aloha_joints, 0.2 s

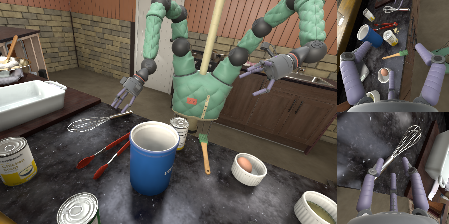R joints 21 -13 75 84 46 -29 41, 520 -392 64, 59 -39 -71, 59 -38 71, 48. L joints 12 6 21 102 48 56 55, 507 114 280, 21 -82 -53, -98 -20 -7, 102. Torso joints 431. Camera 1132 -109 433, -87 -7 -49, -15 98 13
[0.207, 0.112, 0.367, 1.779, 0.844, 0.979, 0.962, 1.00, 0.368, -0.232, 1.301, 1.468, 0.807, -0.507, 0.720, 0.47, 0.431]

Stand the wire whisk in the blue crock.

[0.206, 0.112, 0.367, 1.778, 0.844, 0.979, 0.963, 1.00, 0.377, -0.214, 1.317, 1.442, 0.784, -0.510, 0.739, 0.47, 0.431]
